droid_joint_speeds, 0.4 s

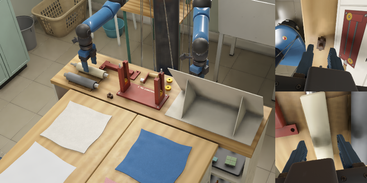R joints 21 7 89 0 -95 -90, 451 -362 60, 0 0 -100, 93 -37 0, 64. L joints 0 17 74 0 -91 57, 543 218 60, 0 0 -100, 84 -54 0, 31. Torso joints 844. Base. Camera 1963 204 1342, -71 -15 -69, -14 99 -7

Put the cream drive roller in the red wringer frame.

[0.00, 0.01, -0.21, 0.00, 0.20, 0.00, 0.32, 0.00, 0.00, 0.00, 0.00, 0.00, 0.00, 0.67, 0.000, 0.000, 0.000, 0.000]
